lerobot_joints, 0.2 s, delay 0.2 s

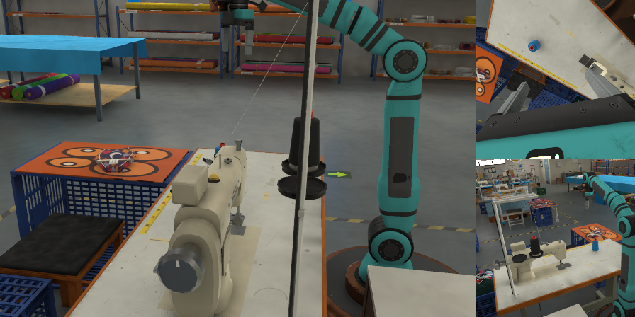R joints 49 -2 71 2 109 -50, 414 -402 471, 3 0 -100, -2 100 0, 110. Camera 1287 816 640, -55 -76 -33, -81 58 1
{"j1.pos": 49.4, "j2.pos": -1.6, "j3.pos": 71.4, "j4.pos": 1.8, "j5.pos": 108.9, "j6.pos": -49.7, "grip.pos": 100}

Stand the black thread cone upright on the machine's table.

{"j1.pos": 40.9, "j2.pos": -8.8, "j3.pos": 79.2, "j4.pos": 7.7, "j5.pos": 103.0, "j6.pos": -42.7, "grip.pos": 100}
